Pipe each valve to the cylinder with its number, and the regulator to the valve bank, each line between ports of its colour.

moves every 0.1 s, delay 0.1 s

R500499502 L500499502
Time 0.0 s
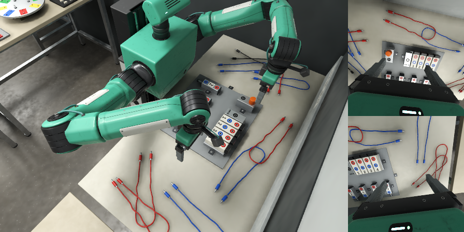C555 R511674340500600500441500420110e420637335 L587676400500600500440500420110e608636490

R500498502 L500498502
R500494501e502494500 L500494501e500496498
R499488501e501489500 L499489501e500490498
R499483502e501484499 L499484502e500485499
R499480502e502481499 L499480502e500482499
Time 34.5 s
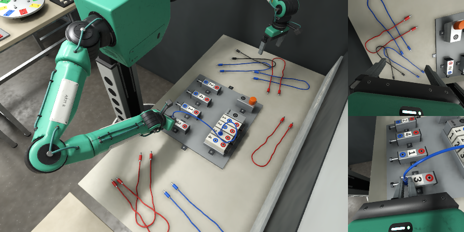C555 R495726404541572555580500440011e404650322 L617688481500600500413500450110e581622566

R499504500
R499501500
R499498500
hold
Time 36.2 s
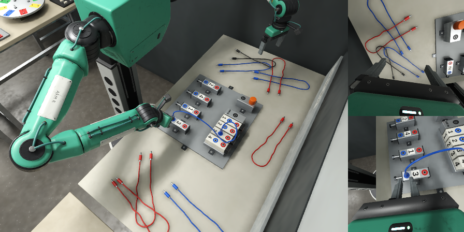C555 R490713398535580548580500440019e398641321 L617688480500600500413500450110e581622566

R499473499476500518500
R499472497476501518500
R499474492477505518500
R500478486479511517500
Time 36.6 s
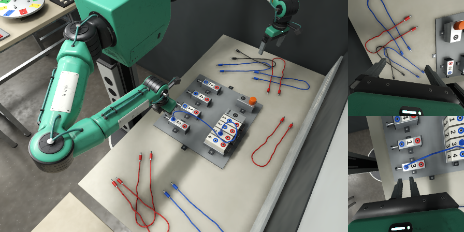C555 R489703397516596522580501440019e421632319 L618688480500600500413500450110e581622566

R502487476483517515500
R505496467488523513503e517486503
R506505460491526511500
R506510457493526511505
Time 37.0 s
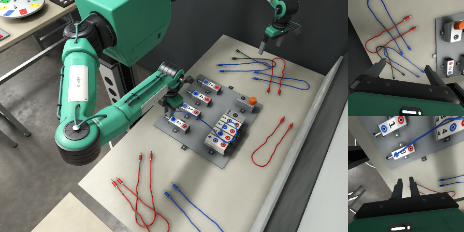C555 R491695387491599493563501422019e437624320 L618688481500600500413500450110e581622566

R507514455494526511500
R508516455495526512503
R508517454496527512500
R508518455498526512500
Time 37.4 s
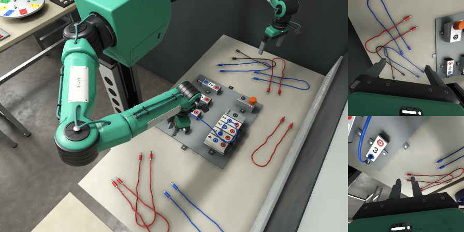C555 R494701367470595492528501404027e436625320 L617688481500600500413500450110e581622566

R508518455499526512500e509508502
R508517457500526512505
R509516457501526512500
R509517457502526512500
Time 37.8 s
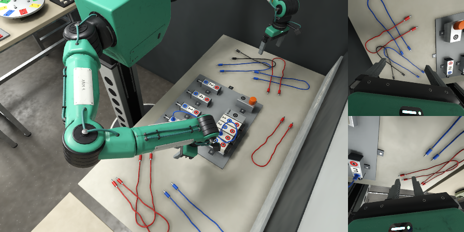C555 R497709348452588507488501401032e439629321 L617688480500600500413500450110e581622566

R510518458503526512500
R510518459505526511500
R509517460506525510500
R508516463506523509500
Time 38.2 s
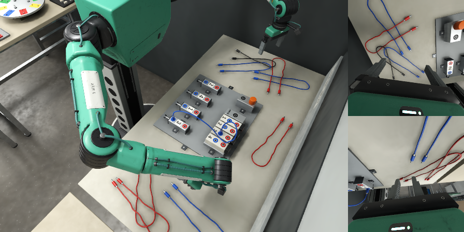C555 R502716330444577532451501413032e447638323 L617688481500600500413500450110e581622567

R507513471505518506500
R505510480503513504500
R502504490501506502500
hold
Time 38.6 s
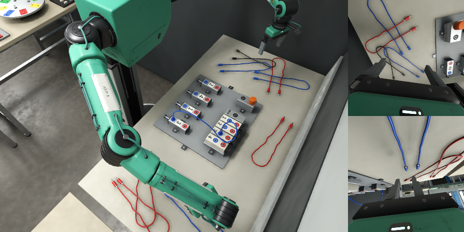C555 R505722317449567553428500431032e458647329 L617688480500600500413500450110e581622567

R499499501
hold
hold
hold
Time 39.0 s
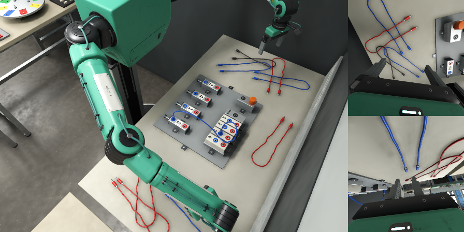C555 R505723316449567554427500431032e459648330 L617688481500600500413500450110e581622567

R493504506
R486510513500500500497e489500494
R481515517
R480517518500499500500
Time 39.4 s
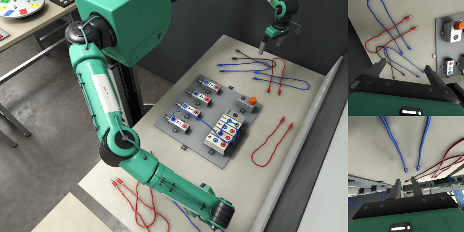C555 R502726320449567554428499431029e456648328 L617688481500600500413500450110e581622567

R483519516
R487520512
R493517506
R497513502
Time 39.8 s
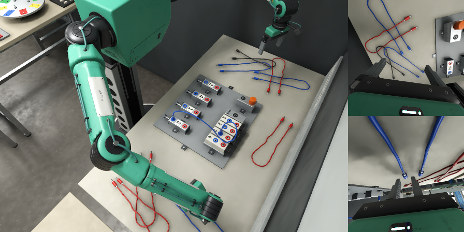C555 R496734326448567553428499430029e449650326 L617688481500600500413500450110e581622567

R499508501
hold
R499501500500500499500
hold
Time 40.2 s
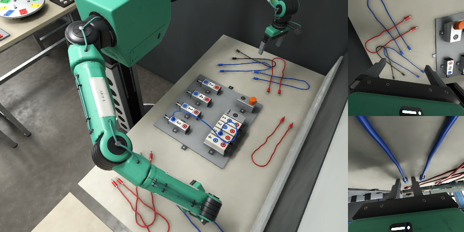C555 R495737326448567553428500430030e450653327 L617688481500600500413500450110e581622566

R499501500500500499470
hold
hold
R501501503
hold
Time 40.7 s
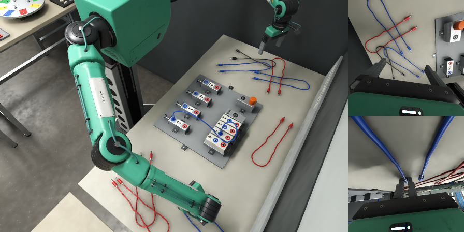C555 R495737325448567553428500430011e449653327 L617688480500600500413500450110e581622566

hold
hold
hold
R500489502
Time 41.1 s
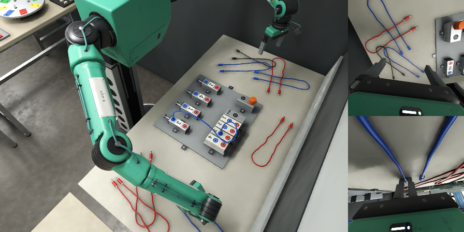C555 R495737325448567553428500430011e450653327 L617688481500600500413500450110e581622566

R501475503499499498500e492483494
R503460505495497494500e484469488
R505452509491494491500e477463487
R508446512488493488500e475462488
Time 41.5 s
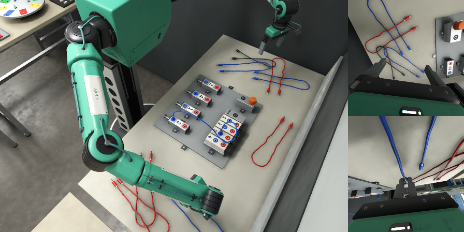C555 R497725327451573548431500428011e445645324 L618688480500600500413500450110e581622567

R510446513488492486500e478463491
R512447514488491484500 Le502498496
R515449517488491482500
R520459522487490480500
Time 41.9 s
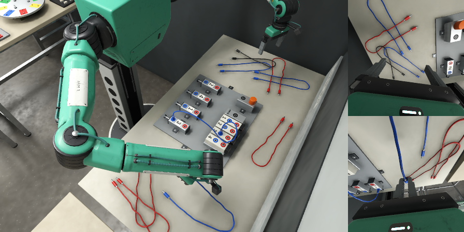C555 R502702333464590526441500420011e434629320 L617688481500600500413500450110e581622567

R525473527487489479500
R530487531487489477500
R533496534488489476500
R534500536489488476500
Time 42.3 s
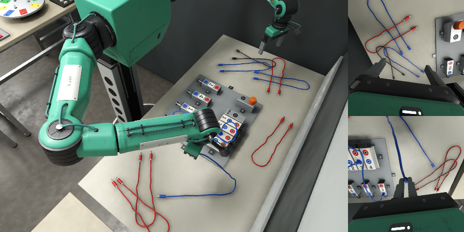C555 R514693344493600503454500411011e429622319 L617688481500600500413500450110e581621566

R533501535491488475500e511504502
R533503535492489474500
R532506535492489474500
R530514533493488474500
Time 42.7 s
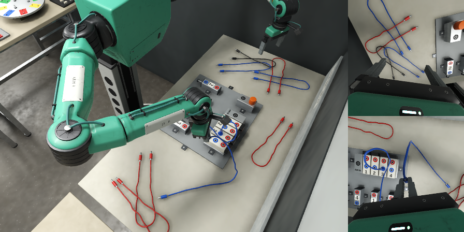C555 R529694359530595491470500404011e433623320 L617688481500600500413500450110e581621566

R527524529495488474500
R521533523496490477500e502540503
R514538516498493482500e502539505
R506536508499496490500
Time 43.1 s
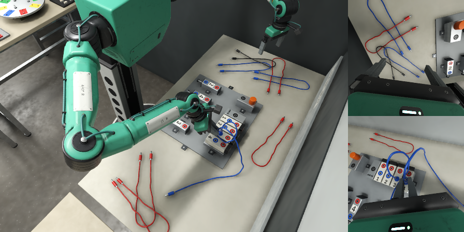C555 R541704371562578491486500401011e436636320 L617688481500600500413500450110e581621566

R501528502
R499516499499500499500
hold
hold
